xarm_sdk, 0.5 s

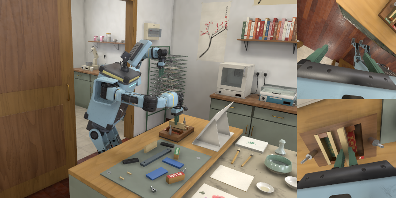R 529 -41 104, 4 -2 -100, -36 -93 0, 13. L 305 373 402, 0 0 -100, 0 -100 0, 110. Base. Camera 717 -1746 742, -23 94 -26, 97 25 4
right.set_servo_cartesian([529.4, -40.6, 103.5, 179.8, -2.5, -20.8])
right.set_gripper_position(102)
left.set_servo_cartesian([304.7, 372.9, 401.6, 180.0, -0.1, 0.0])
left.set_gripper_position(850)
base.move(0.0, 0.0, 0.0)

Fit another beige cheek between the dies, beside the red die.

right.set_servo_cartesian([528.6, -40.7, 90.5, 179.8, -2.5, -20.8])
right.set_gripper_position(64)
left.set_servo_cartesian([304.6, 372.9, 401.7, 180.0, -0.1, 0.0])
